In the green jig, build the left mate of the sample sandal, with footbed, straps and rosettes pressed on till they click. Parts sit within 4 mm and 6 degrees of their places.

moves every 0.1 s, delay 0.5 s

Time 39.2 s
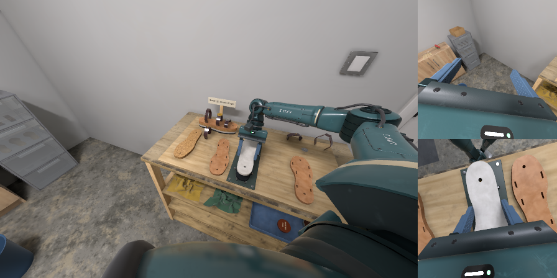C540 R543615353486590459406501535060e597548318 L365522268449529581583539539110e401517150 E474540

hold
R500502500
hold
hold
R500502500500500500512
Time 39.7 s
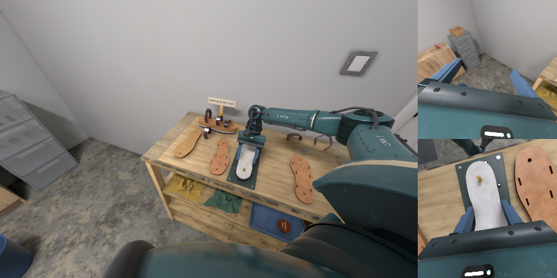C540 R543622353486590459406502535060e596550319 L365522268449529581583539539110e401517150 E474540

hold
hold
hold
hold
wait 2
R499488501500502500500
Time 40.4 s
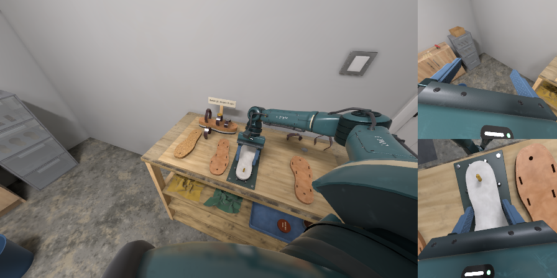C540 R543623353486590459406502535072e596551319 L365522268449529581583539539110e401517150 E474540

R497477502500504500500
R492472505500510500500
R489474507499515500500
R487481509499519501500
R486487510499520501500
R486493510499520500500
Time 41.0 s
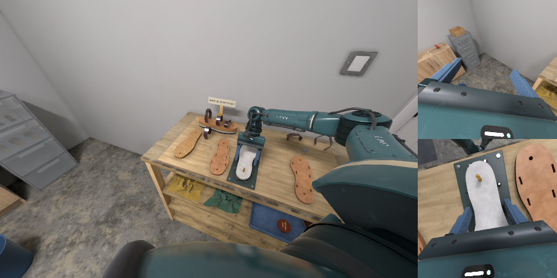C540 R543620353485590459407502537072e597549318 L365522268449529581583539539110e401517150 E474540

R485495510500520501500
R486498510500520501500e500496501
R487499510499520501500
R486500510499520501500
R486501509500519500500
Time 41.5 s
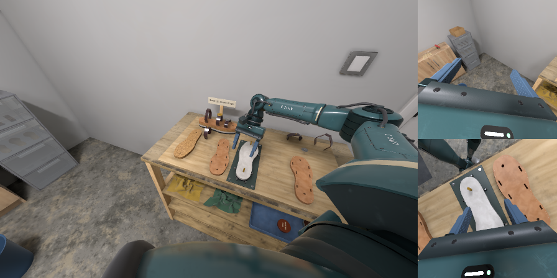C540 R537610357475590464420502560072e598547318 L365522268449529581583539539110e401517150 E474540

R486501510500519500500
R486501510500520501500
R486501510500520501500
R486500510500520501500
R486501510500520501500
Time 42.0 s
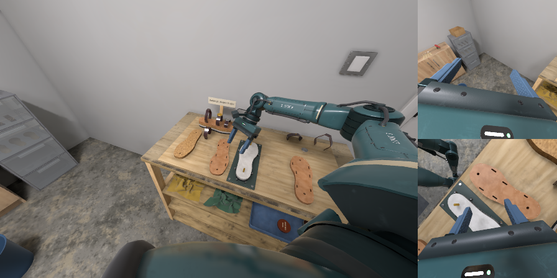C540 R529609362462589476450502587072e598547318 L365522268449529581583539539110e401517150 E474540

R486501509500520501500
R486501509500520500500
R486501510500520500500
R486501510500520501500
R486500510500520501500
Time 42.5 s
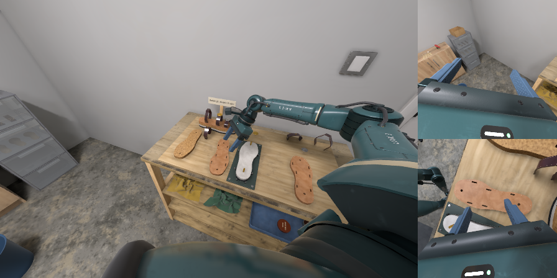C540 R521609368455589492485501599072e597547318 L365522268449529581583539539110e401517150 E474540

R486500510500520501500
R486501510500520501500
R486502509499520501500
R486501509500519500500
R486501510500519500500e487496508
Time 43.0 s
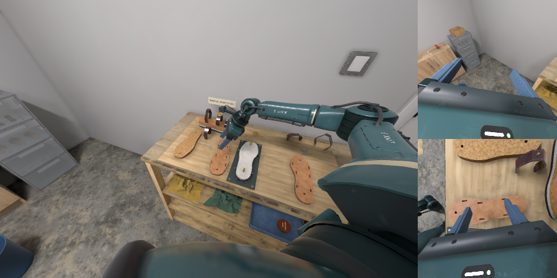C540 R514610373454589509521501598072e595547320 L365522268449529581583539539110e401517150 E474540

R485501510500520501500
R486501510500521501500
R487501509500520500500
R486500510500520500500
R486501510500520500500
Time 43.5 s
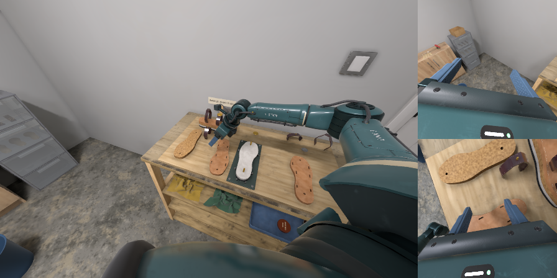C540 R506610378460588525554501584072e589547324 L365522268449529581583539539110e401516150 E474540

R486501510500520500500
R486501509500520500500
R486501509501520501500
R486501509501520501500
R486501509500520500500
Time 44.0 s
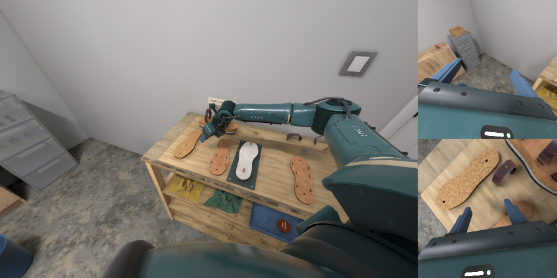C540 R499611383470588537579502562072e582547328 L365522268449529581583539539110e401517150 E474540

R485501510500520500500
R485502510500520500500
R486502509500520500500
R486501509500520500500
R486501509501519500500
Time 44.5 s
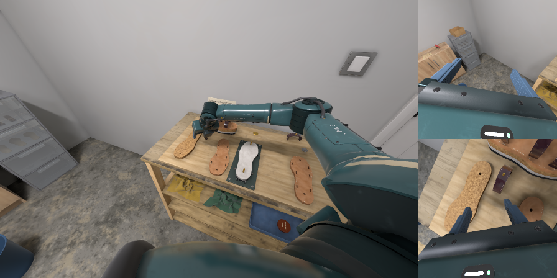C540 R492611388484587546596502529072e568549332 L365522268449529581583539539110e401517150 E474540

R487504509501518500500
R488507509500517500500
R491511506500513500500
R494513503500508499500
R498510501
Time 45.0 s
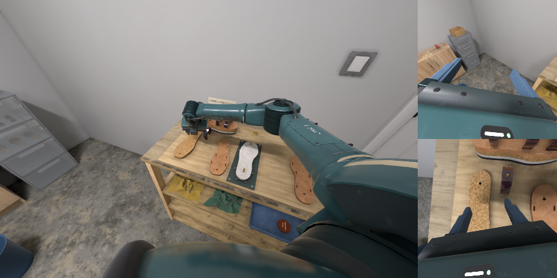C540 R484612393502587549600502492072e550551334 L365522268449529581583539539110e400517150 E474540

R499504501501501500500
hold
R500500500
R500501500
R499506499499500499500
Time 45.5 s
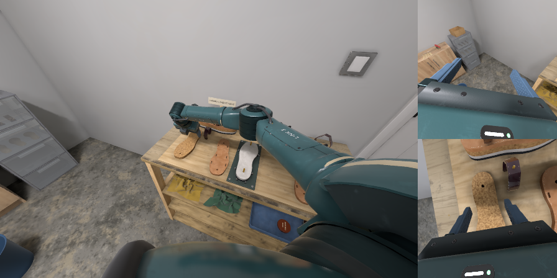C540 R479616397516587547594501466072e533553331 L365522268449529581583539539110e401517150 E474540

R498512499499500498500
R497516499
R499516500500500499500
R500513500
R500509500
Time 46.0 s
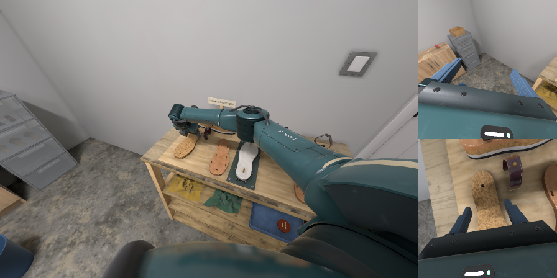C540 R479618397516587547594501465072e532554331 L365522268449529581583539539110e401517150 E474540

R500505500
hold
R500500500
R500500500500500500482
hold
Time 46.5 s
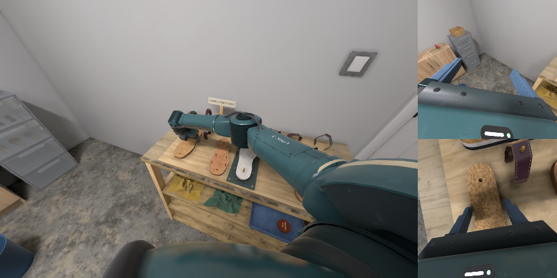C540 R478625396518587547594499465072e527558328 L365522268449529581583539539110e401517150 E474540

hold
hold
hold
hold
R500488500500500500490
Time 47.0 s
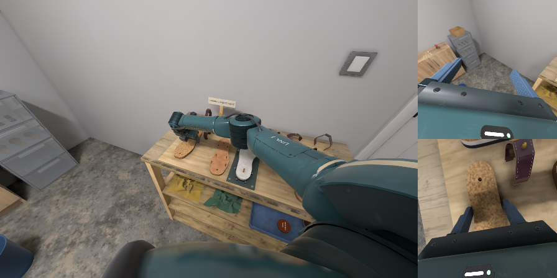C540 R478626396518587547594499465063e527558328 L365522268449529581583539539110e401517150 E474540

R500475500
R501460499500498500500
R503455498500496500500
R507463495500490500500
R512479492500484500500e539485509
R515492491500481500500
R515498491500480500500
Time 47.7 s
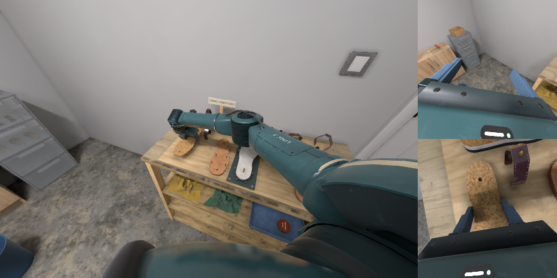C540 R478621396518586547594499466062e529556329 L365522268449529581583539539110e401517150 E474540

R514500490500480500500
R514500490500480500500
R514501490500480500500
R514501491500480500500
R514500491500481500500
